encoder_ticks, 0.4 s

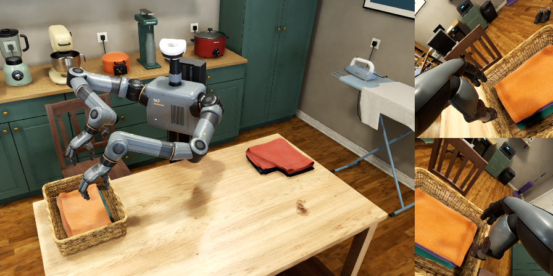R joints 93 81 -90 131 64 -89 113, 544 -226 1000, 1 0 -100, 75 -66 1, 62, tips 16 8 124, 27 86 125, 6 86 125, -16 86 121. L joints 69 22 -43 77 54 -74 15, 688 -50 996, 1 0 -100, -76 65 -1, 62, tips 16 -7 123, 27 -86 125, 6 -86 124, -16 -86 121. Torso joints 597. Base. Camera 1533 721 1915, -80 -29 -53, -36 93 3
3101,2971,1027,3542,2774,1040,3332,62,16,8,124,27,86,125,6,86,125,-16,86,121,2830,2299,1559,2925,2661,1202,2221,62,16,-7,123,27,-86,125,6,-86,124,-16,-86,121,597,0,0,2048

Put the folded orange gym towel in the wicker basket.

3105,2965,1034,3543,2789,1035,3328,82,16,-4,124,28,98,125,6,98,125,-17,98,121,2819,2313,1565,2951,2658,1192,2231,78,16,3,123,28,-96,125,6,-96,124,-17,-96,121,597,0,0,2048
